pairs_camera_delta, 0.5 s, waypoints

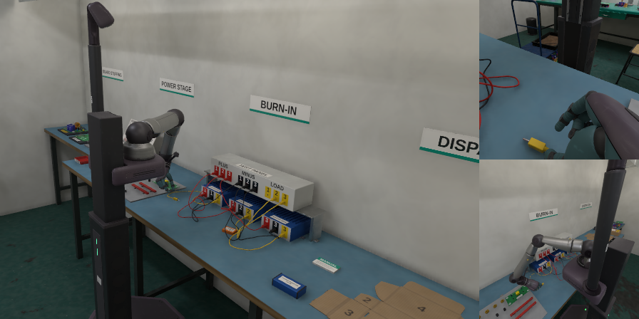R -398 175 2183, 45 89 -1, -48 23 -85, 15, tips 15 26 124, 15 68 125, 6 44 74, -10 40 66, -22 39 59. Base. Camera 887, 5 -95 -29

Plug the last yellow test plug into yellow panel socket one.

position x=+14 y=+15 z=-4 rotation rx=+0.1 ry=+3.3 rz=+0.9 grip=-4 thumb thumb_x=+0 thumb_y=+3 thumb_z=-1 index index_x=+0 index_y=-4 index_z=-1 middle middle_x=+0 middle_y=+0 middle_z=+0 ring ring_x=+0 ring_y=+0 ring_z=-1 little little_x=+0 little_y=+0 little_z=+0 | base forward=+0 left=+0 turn_left=+0.0
